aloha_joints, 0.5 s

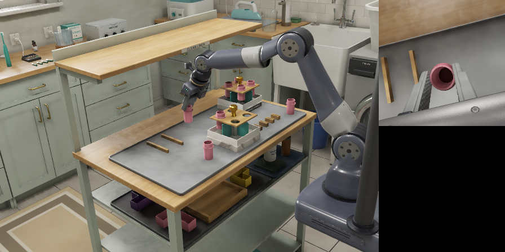R joints -12 40 60 -5 52 10, 688 103 138, 46 4 -89, 8 -100 0, 33. Torso joints 367. Base. Camera -414 1158 761, 65 -63 -42, -71 -70 -5
[-0.216, 0.696, 1.054, -0.095, 0.916, 0.170, 0.30, 0.367, 0.000, 0.000, 0.000]

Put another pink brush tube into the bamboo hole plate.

[-0.187, 0.434, 1.284, -0.232, 0.988, 0.459, 0.24, 0.367, 0.000, 0.000, 0.000]
